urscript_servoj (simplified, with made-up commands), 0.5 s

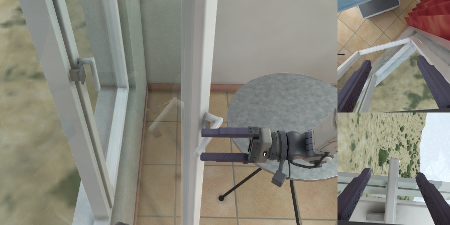R joints 60 15 142 93 88 -67, 631 -304 1345, 89 46 -1, 0 1 100, 80. L joints -16 -8 85 0 103 3, 532 113 1482, 0 0 -100, 22 98 0, 80. Torso joints 893. Camera 427 197 2082, 33 -56 -76, -87 -49 -2
right: servoj([1.0400, 0.2643, 2.4748, 1.6172, 1.5428, -1.1772])
right: rq_move(1)
left: servoj([-0.2793, -0.1459, 1.4846, -0.0004, 1.8062, 0.0576])
left: rq_move(0)
set_torso([0.893])

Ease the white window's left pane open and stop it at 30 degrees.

right: servoj([1.3741, 0.2837, 2.4351, 1.3095, 1.6784, -1.1713])
